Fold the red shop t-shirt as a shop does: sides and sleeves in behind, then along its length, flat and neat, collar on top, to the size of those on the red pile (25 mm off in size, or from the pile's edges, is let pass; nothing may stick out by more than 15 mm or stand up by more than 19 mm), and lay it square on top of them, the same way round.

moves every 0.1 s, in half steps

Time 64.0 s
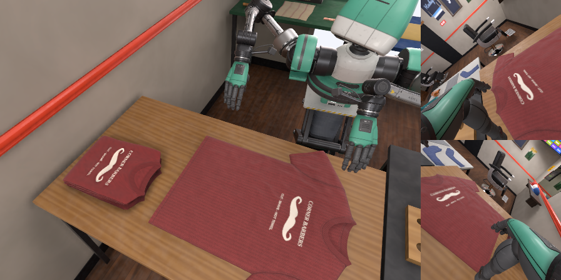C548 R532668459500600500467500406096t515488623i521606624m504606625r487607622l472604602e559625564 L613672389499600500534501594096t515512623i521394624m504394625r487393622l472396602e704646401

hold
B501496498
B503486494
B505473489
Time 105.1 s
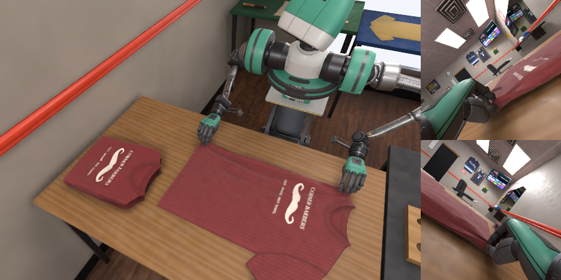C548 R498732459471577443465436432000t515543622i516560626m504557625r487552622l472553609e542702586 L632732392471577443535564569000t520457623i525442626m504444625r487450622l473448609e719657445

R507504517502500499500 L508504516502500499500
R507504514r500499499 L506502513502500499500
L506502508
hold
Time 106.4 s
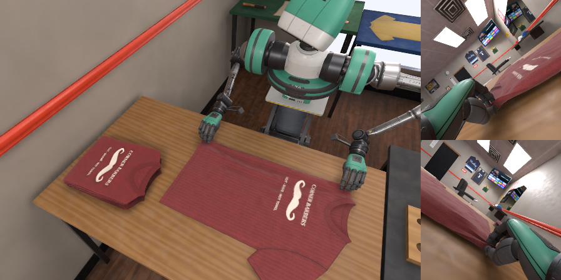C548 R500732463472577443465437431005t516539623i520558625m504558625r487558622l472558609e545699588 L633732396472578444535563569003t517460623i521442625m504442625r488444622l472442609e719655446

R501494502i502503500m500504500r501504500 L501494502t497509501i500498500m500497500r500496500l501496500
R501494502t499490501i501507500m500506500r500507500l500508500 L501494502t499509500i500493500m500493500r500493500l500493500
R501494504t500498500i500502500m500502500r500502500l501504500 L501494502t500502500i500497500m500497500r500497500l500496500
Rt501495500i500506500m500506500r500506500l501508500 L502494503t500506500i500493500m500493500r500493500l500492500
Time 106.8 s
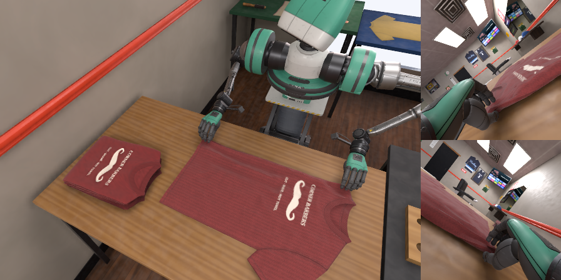C548 R500731463472577443465436431022t514528625i521565625m504565625r487565622l472566609e545698589 L633731396472578444535563569021t515471624i521436625m504436625r488436622l472434609e720654447

R501496502t501499500i500502500m500502500r500502500l500503500 L501496504t500502500i500497500m500498500r500497500l500496500
R501494502t500494500i500507500m500506500r500507500l500507500 L501496504t500506500i500494500m500494500r500493500l500493500
R502494503t500499500i500502500m500502500r500502500l500502500 L501496502t500502500i500498500m500498500r500498500l500498500
R502494503t500494500i500506500m500506500r500507500l500506500 L501494502t500507500i500493500m500493500r500493500l500493500
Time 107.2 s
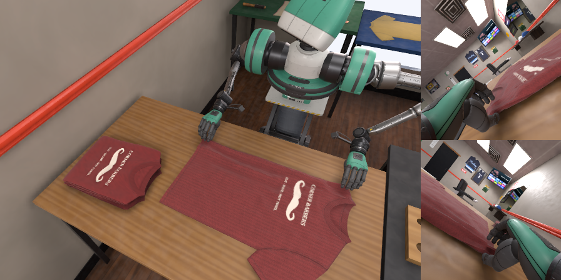C548 R500730464472577443465436431031t515524625i521570625m504570625r488571622l472573609e545698589 L634730397472578444535563569031t515476624i521430625m504430625r488429622l472428609e720653448

R502494503t500498500i500501500m500502500r500502500l500501500 L501494502t500503500i500498500m500498500r500498500l500498500
Rt500493500i500506500m500506500r500506500l500506500 L501494502t501507500i500493500m500493500r500493500l500493500
R499494503502500499500t500498500i500502500m500501500r500501500l500501500 L502494503t501503500i500498500m500498500r500498500l500498500
R501490504t500494500i500506500m500506500r500506500l500506500 L502494503t500507500i500493500m500493500r500493500l501494500
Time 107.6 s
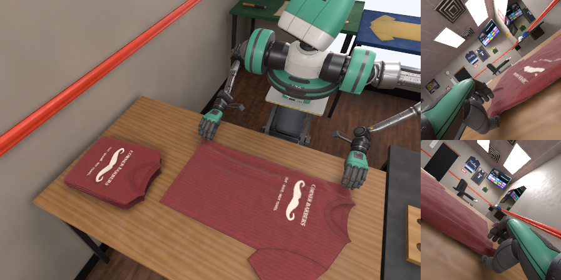C548 R500729464472578444465437431041t515519625i521575625m504575625r488576622l472577609e544697590 L634729397472578444535563569043t515482624i521424625m504424625r488424622l472422609e720652448

R502492506503500501500t500492500i500508500m500508500r500508500l501506500 Lt500507500i500493500m500493500r500493500l501495500
hold
Rl500504500 Ll500496500
hold
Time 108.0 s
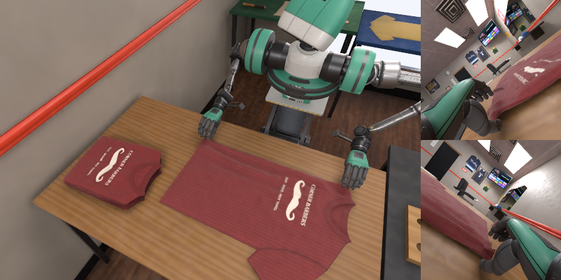C548 R500728465472578444465438430057t515511625i521583625m504583625r487583622l473585609e544695591 L634729397472578444535563569056t515489624i521417625m504417625r487417622l473414609e720652449

Lt500501500
R500498500 L500498500
R500486500e511498498 L500486500e501488502
R500470500e521492496 L500468500e501472502
R500454500497500499500e524482496 L501454502e500456500
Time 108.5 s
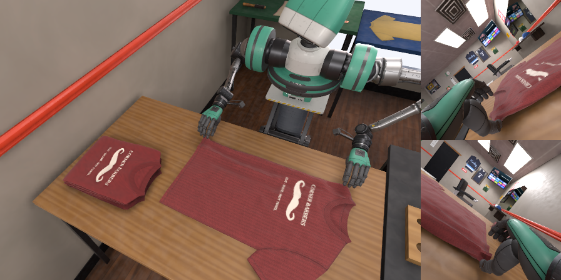C548 R500724465472578444465437430057t515511625i521583625m504583625r487583622l472585609e546694590 L634724397472578444535563569057t515489624i521417625m504417625r487417622l473414609e721649449

R501452502e519478497 L501452502e501454497
R500456500500500500500e517478496 L500456500e499458498
R499468498e516482495 L500468500e501468497
R500486500502500499500e514492493 Le499482496
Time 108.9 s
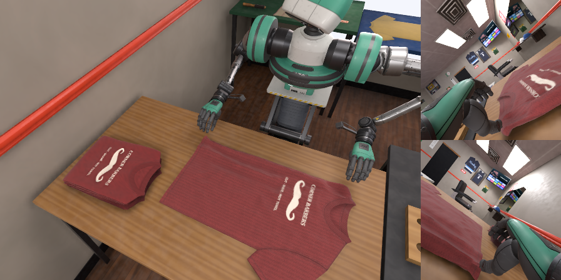C548 R500715465472578444465437431057t515511625i521583625m504583625r487583622l472585609e550690589 L634716397472578444535563569057t515489624i521417625m504417625r487417622l473414609e721640449

hold
R500502500
L499498498
hold
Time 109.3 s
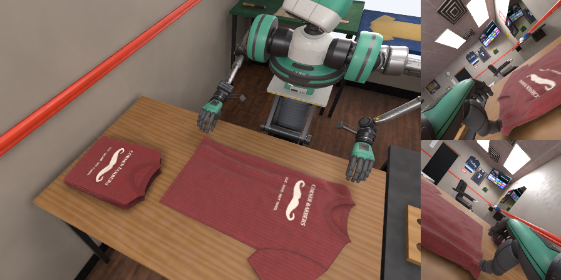C548 R500716465472578444465438430057t515511625i521583625m504583625r487583622l472585609e551690589 L634717397472578444536563569057t515489624i521417625m504417625r487417622l473414609e720639448

R500498500
R495496489502500499500 L493496490502500499500
R488494474503500498500 L485494477506500498500
R480494463508500497500 L478492464508498497500
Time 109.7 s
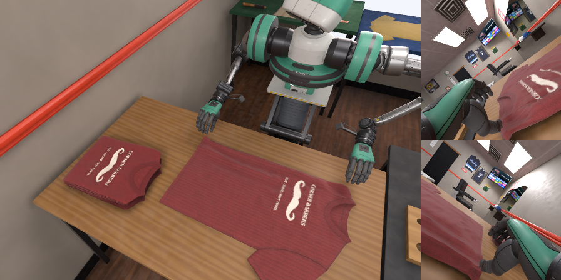C548 R499715462473579446464439429057t515511625i521583625m504583625r487583622l472585609e547692587 L632716394473580446536561571057t515489624i521417625m504417625r487417622l473414609e720640448

R476494456509500496500 L475490459508498494500
R472492451509500496500 L472490454510500493500
R473492448510500493500 L470490448513500494500
R471492442512502492500 L468492444513500494500
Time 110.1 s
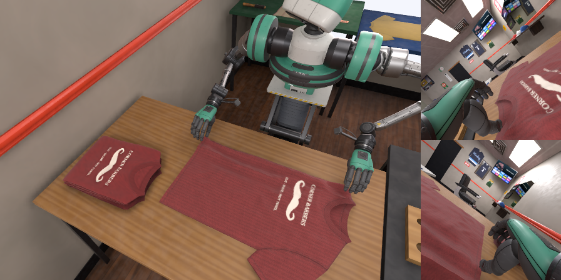C548 R494714452476584452462446425057t515511625i521583625m504583625r487583622l472585609e534697578 L627714384476585453538553576057t515489624i521417625m504417625r487417622l473414609e719644446

R469494439513500494500 L467494440513500494500
R469496434514500493500 L466496438514500493500
R469498434516500492500 L467496436516500492500
R468498433516500492500 L466498434518500491500
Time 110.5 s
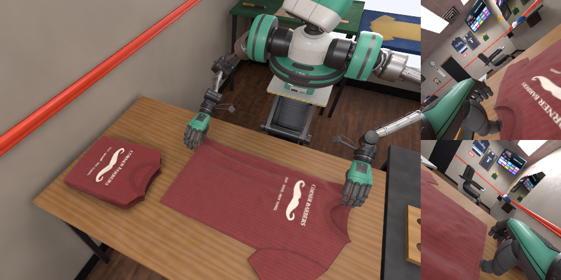C548 R487714439480591462459458419057t515511625i521583625m504583625r487583622l472585609e518699562 L620714371481591462541542581057t515489624i521417625m504417625r487417622l473414609e715652440

R466498434518500491500 L463500433518500491500
R465500432517500489500 L464502435519500490500
R466500431518500491500 L464504435519500490500
R470502433519500490500 L467502436519500490500
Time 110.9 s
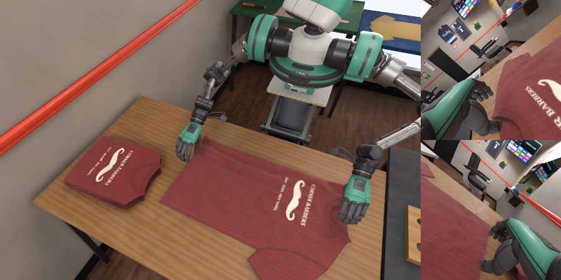C548 R480715425487596476457472414057t515511625i521583625m504583625r487583622l472585609e508698542 L612714358488596476543527586057t515489624i521417625m504417625r488417622l473414609e705662431

R470502436519500490500 L468504437519500490500
R471504438518498491500 L469506442519500490500
R473504441518498491500 L470506443518500491500
R475506447516500492500 L473506448516500492500
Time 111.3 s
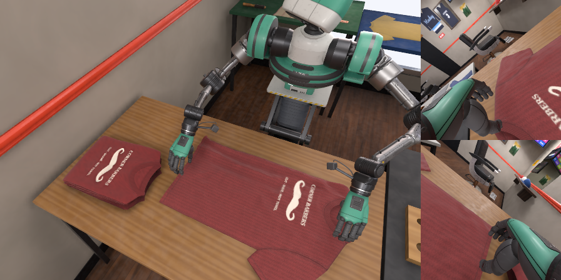C548 R474716413495599490456488411057t515511625i521583625m504583625r487583622l472585609e505694522 L606716345494599490544512589057t515489624i521417625m504417625r488417622l473414609e691667422

R477506451516500492500 L477506451516500492500
R481506457514500493500 L479508457513500491500
R483504463513500494500 L483506463512500492500
R487502477 L490504478507500496500
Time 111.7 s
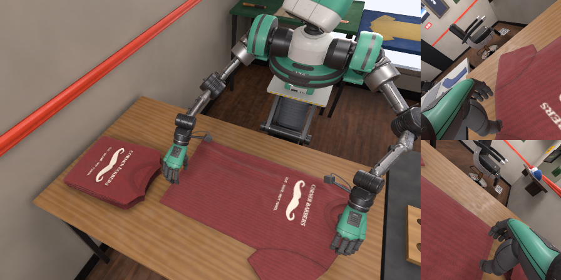C548 R470717405500600500455500411057t515511625i521583625m504583625r487583622l472585609e505689507 L602717337500600500545500589057t515489624i521417625m504417625r487417622l473414609e677668417

R496500491502500499500 L496498491
hold
hold
hold
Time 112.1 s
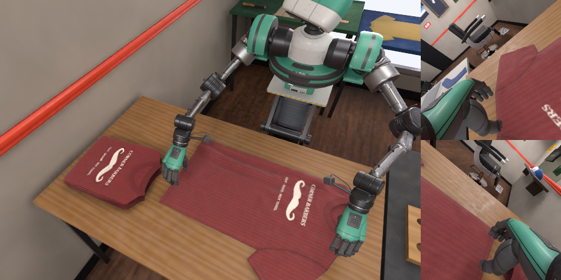C548 R470717404500600500455500411057t515511625i521583625m504583625r487583622l472585609e505688505 L602717337500600500545500589057t515489624i521417625m504417625r488417622l473414609e676668416

hold
R498504501 L500504500
R498518501e502520496 L500518500e495534503
R501536502502500499500e506544494 L500538500502500499500e492570506
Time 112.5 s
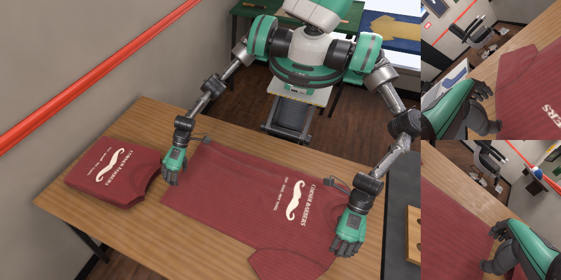C548 R470720404500600500455500411057t515511625i521583625m504583625r487583622l472585609e505689505 L602720337500600500545500589057t515489624i521417625m504417625r488417622l473414609e675670416

R503554501e504562492 L501556502e490592507
R501552497e503564493 L499552498e490590507
R499542498e501560494 L500542500e492584506
R500524500e498556494 L501526502e492578503
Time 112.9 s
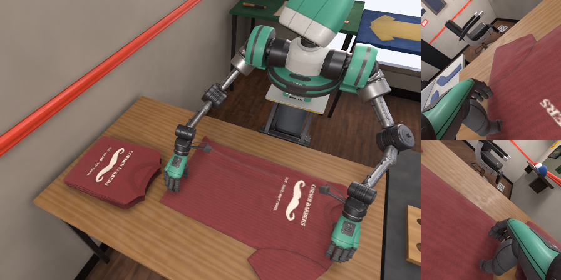C548 R470731404501600501455501411057t515511625i521583625m504583625r487583622l472585609e506702504 L602731337501600501545499589057t515489624i521417625m504417625r488417622l473414609e673689418

R501504502498500501500e499536496 L501506502498500501500e491554504
Le492524506
hold
L501500502
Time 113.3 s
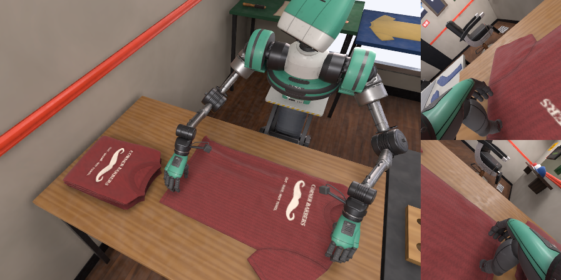C548 R470730404500600500455500411057t515511625i521583625m504583625r487583622l472585609e506706503 L602730337500600500545500589057t515489624i521417625m504417625r487417622l473414609e672696418

hold
R499502498
R497504499 L497504502
R494506502 L495506503498500501500
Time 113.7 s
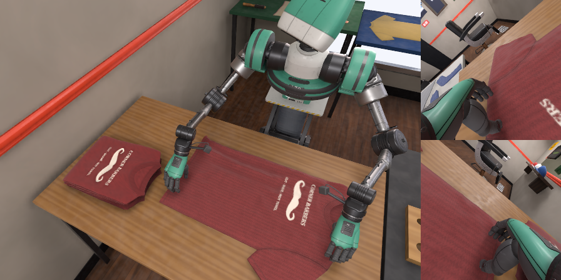C548 R470731404500600500455500411057t515511625i521583625m504583625r487583622l472585609e506706503 L602731337500600500545500589057t515489624i521417625m504417625r487417622l473414609e672696418

R491506501 L493508504
R493506500 L493506504
R496504501 L495504503
L498502501
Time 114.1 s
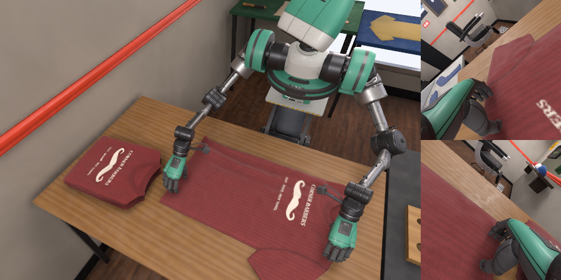C548 R468732404500600500455500411057t515511625i521583625m504583625r487583622l472585609e506706503 L601732337500600499545501589057t515489624i521417625m504417625r487417622l473414609e671697419

hold
R500500500
hold
R500502500 L500502500
R500504500 L500504500
R501506502 L500508500
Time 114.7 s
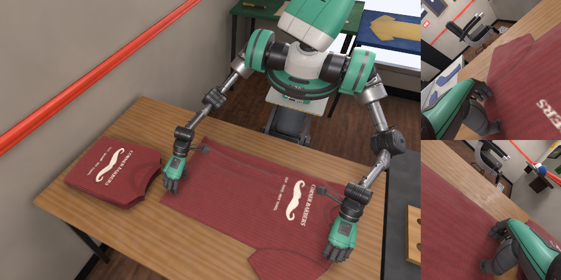C548 R468733404500600500455500411057t515511625i521583625m504583625r487583622l472585609e506706503 L601733337500600499545501589057t515489624i521417625m504417625r488417622l473414609e671697419

R503508501 L500508500
R500508500 L500508500
R500508500500500500500 L500506500
Ri499500500 L500506500
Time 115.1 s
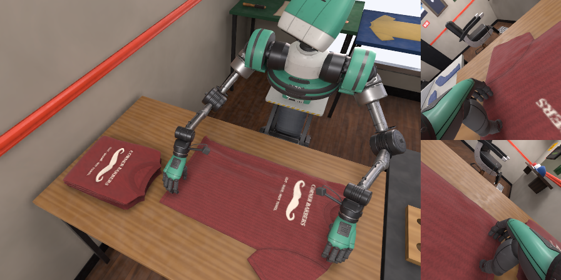C548 R468733404500600499455499411057t515511625i521583625m504582625r487583622l472585609e506706503 L601734337500600499545501589057t515489624i521417625m504417625r488417622l473414609e671697419

R501508502 L500508500
L500510500
R500510500
Rm500501500
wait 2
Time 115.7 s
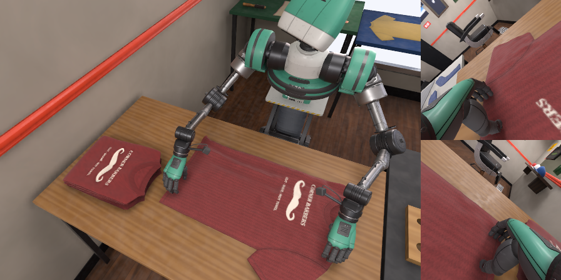C548 R468733404499600499455499411057t515511625i521583625m504583625r487583622l472585609e506706504 L601734337499600499545502589057t515489624i521417625m504417625r488417622l473414609e671698419

Rt501502500i500499500m500500501r500496500l500496500 L501510502500500500500t500497500i500501500r500504500l500504500
R502510503t501508499i500496500m500498500r500494500l500494500 Lt500492500i500504500m500502500r500506500l500507500
Rt501518498i500491500m500496500 L502510503500500500500t501485499i500508500m500504500
R503510505t502528495i500485498m500492499r500496500l500497500 L503510505t502475496i500513499m500507499
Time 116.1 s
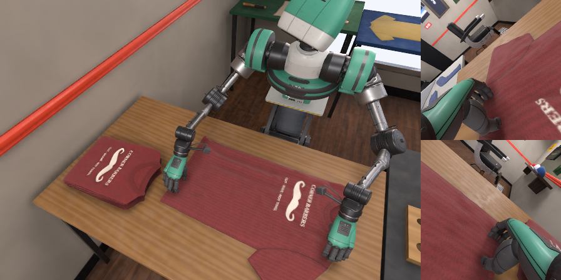C548 R468733404499600499455499411042t515522623i521578625m504580625r488578622l472579609e506707504 L601734338499600498545503589045t515481624i521422625m504420625r488422622l473421609e672698420

Rt502528493i500483497m500490499r500496500l500496500 L503510505t503469492i500517497m501510498r500503500l500503500
R502508506t501515496i500487498m500491499r500493500l500493500 L502508503t502479495m500509499r500506500l500506500
R502508506t500503499i500494499 L503508505t500495499i500508499m500506500r500508500l500508500
R502508506500500500500t499490503i500502501m500500501r500499500l500499500 L503506505t499506503i500502501m500504501r500508500l500508500
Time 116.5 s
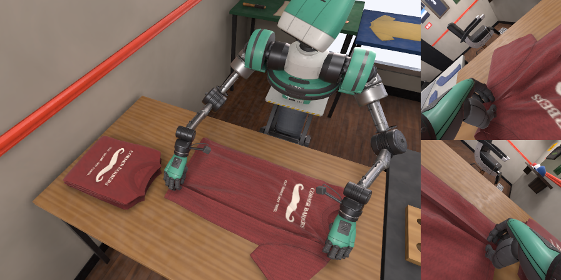C548 R469734405500600499455499411011t517541619i521564623m504569623r488571622l472573609e506707505 L601735338499600497545503589012t517459619i521435623m504430623r488429622l473428609e673698420

R502506506t498482505i500507502m500503502r500502500l500502500 L503506505t499507503m500502501
R502506506t499481505i500509502m500504502r500503500l500503500 L503508505t499510503i500497501m500499501r500500499l500499500
R502508506t499488503i500506502m500501502r500499500l500500499 L503508505t499512503i500495501m500498501r500497500l500496500
R502510506t500493501r500499500l500499500 L503510505t499513503i500495501m500497501r500496500l500495500
